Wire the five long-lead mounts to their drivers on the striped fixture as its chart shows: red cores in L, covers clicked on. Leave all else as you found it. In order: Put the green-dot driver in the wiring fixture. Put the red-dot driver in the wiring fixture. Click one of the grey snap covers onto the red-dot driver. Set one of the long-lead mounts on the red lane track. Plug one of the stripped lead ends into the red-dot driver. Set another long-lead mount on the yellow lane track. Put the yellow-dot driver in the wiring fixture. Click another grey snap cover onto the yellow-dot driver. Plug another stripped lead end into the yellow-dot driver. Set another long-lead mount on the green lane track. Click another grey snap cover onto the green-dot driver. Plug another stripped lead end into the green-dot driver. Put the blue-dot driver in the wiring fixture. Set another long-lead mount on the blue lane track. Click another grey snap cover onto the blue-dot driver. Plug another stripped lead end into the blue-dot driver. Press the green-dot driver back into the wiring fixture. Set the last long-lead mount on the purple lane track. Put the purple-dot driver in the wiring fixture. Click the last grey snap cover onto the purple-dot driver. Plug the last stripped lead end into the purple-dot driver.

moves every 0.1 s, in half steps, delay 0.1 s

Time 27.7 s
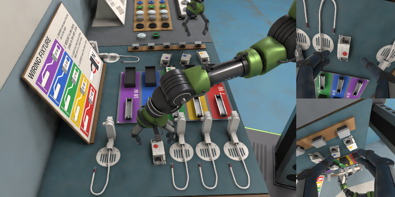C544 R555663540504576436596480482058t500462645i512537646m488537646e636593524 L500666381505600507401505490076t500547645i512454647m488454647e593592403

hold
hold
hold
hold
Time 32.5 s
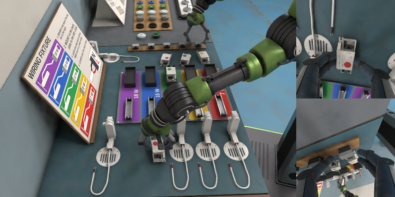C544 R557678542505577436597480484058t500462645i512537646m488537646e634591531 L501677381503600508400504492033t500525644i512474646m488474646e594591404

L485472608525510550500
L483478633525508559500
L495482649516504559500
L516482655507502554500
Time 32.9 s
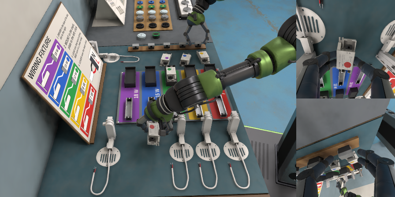C544 R557678542505577436597480484058t500462645i512537646m488537646e634591531 L497671397480596521402480497033t500525644i512474646m488474646e605593408

L543482654496500546500
L570482649491500537500
L591480639485500531500
L604478633486502526500
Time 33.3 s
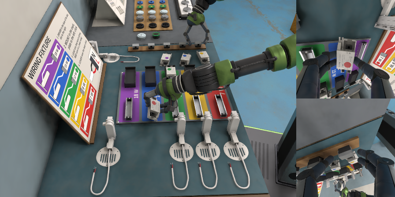C544 R557678542505576436597480484058t500462645i512537646m488537646e634591531 L501668423455587521411454498033t500525644i512474646m488474646e622594412

L610474621486502522500
L611472614488502517500
L609474604492502506500
L608478598495500498500
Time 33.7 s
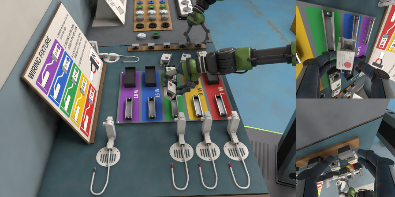C544 R557678542505576436597480484058t500462645i512537646m488537646e633591531 L518665444443581513418442503033t500525644i512474646m488474646e636592405

L606484594498496481500
L609494591498492466500
L610502588498490446500
L613512585498492433500
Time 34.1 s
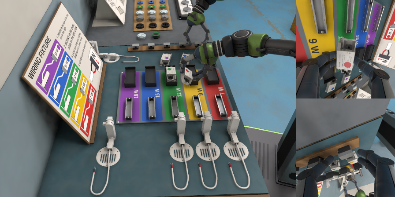C544 R557678542505576436597480484058t500462645i512537646m488537646e633591531 L536662460448585510415448503033t500525644i512474646m488474646e635591395

L612518579499494426500
L605522571499498426500
L584524554500500436500
L558524540501502453500
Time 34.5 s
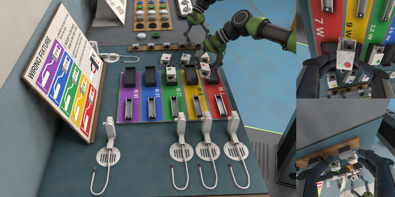C544 R557678542505576436597480484058t500462645i512537646m488537646e633591531 L555665473484598507401484499033t500525644i512474646m488474646e627593398

L532520523501502473500
L513514509
L503506503502500495500
hold
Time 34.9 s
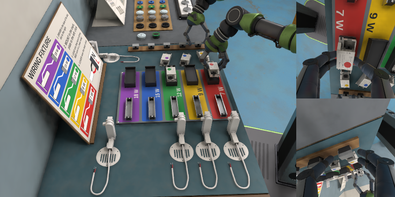C544 R557678542505576436597480484058t500462645i512537646m488537646e633591531 L564669478504600507400504500033t500525644i512474646m488474646e624594403

hold
hold
hold
hold
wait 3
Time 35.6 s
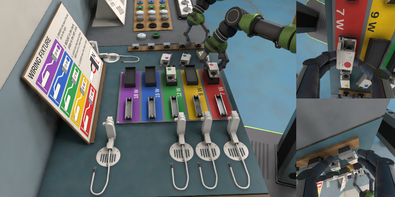C544 R557678542505576436597480484058t500462645i512537646m488537646e633591531 L563669478505600507400505500033t500525644i512474646m488474646e624594403

hold
L501500497
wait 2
Rt500508500i500492500m500492500
Rt500512500i500488500m500488500 L502502499499500498500
Rt500512500i500488500m500488500 L500508500501500497500
Rt500512500i500488500m500488500 L499512503502498495500
Rt500512500i500488500m500488500 L499514503
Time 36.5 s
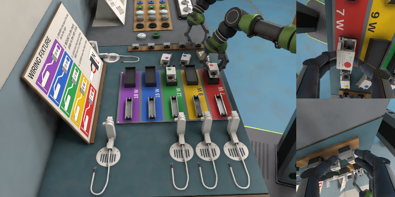C544 R557678542505576436597480484039t500472645i512527647m488528647e633591531 L563670478506600507400506500033t500525644i512474646m488474646e624594403

Rt500503499i500498499m500498499 L500514504
Rt500509495i500491496m500494497 L502512504
R501496497t500518491i500483493m500489495 L501510502
R501488497t500512495i500488496m500493497 L502508499
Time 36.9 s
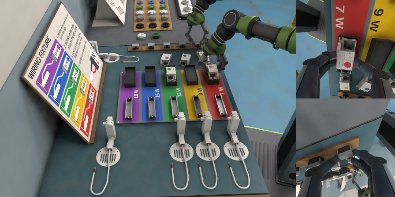C544 R557678542505576436597480484026t500479645i512524647m488519646e633591531 L563672479508599508400508499033t500525644i512474646m488474646e623594405

R501476497t500509497i500486496m500496499 L501506497
R495460489t500507499i500484496 L501504497
R487448477
R472446453t500508498
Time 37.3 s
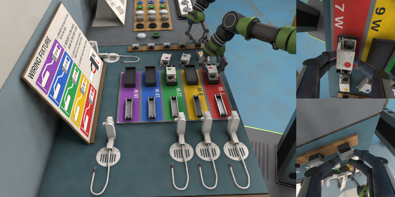C544 R556675542505576436597480484020t500481643i512525646m488512643e635592530 L563674479508599508400508499033t500525644i512474646m488474646e623594405

R459450429499500498500t500510497m500499500
R448454409499498498500
R441456399
R441458395
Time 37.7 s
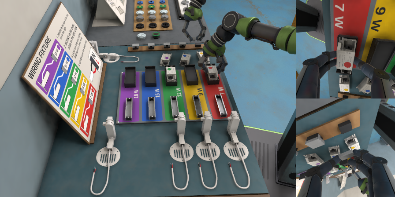C544 R550666532506577436596479484020t500481644i512525647m488512643e636593526 L563674479508599508400508499033t500525644i512474646m488474646e623594405

R441458393t500510497i500483495m500499500
R442456392 Lt500473489i500526490m500526490
R442456392t500512496i500482495m500498500
R447458397499502503500t500510497i500483495m500499500
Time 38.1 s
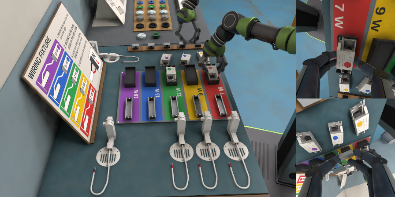C544 R540660514507577436596479485020t500481644i512525647m488511643e634592523 L563674479508599508400508499033t500525644i512474646m488474646e623594405

R453462407
R467472432
R480480456
R492490477
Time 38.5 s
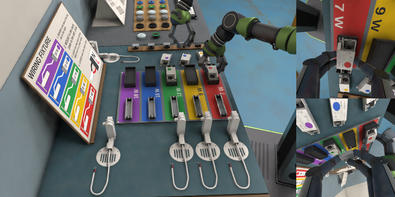C544 R532653499506577436597479484019t500482644i512525647m488510643e630592520 L563674479508599508400508499033t500525644i512474646m488474646e623594405

hold
hold
hold
Lt500479493i500520494m500520494
L502498499t500493498i500507498m500507498
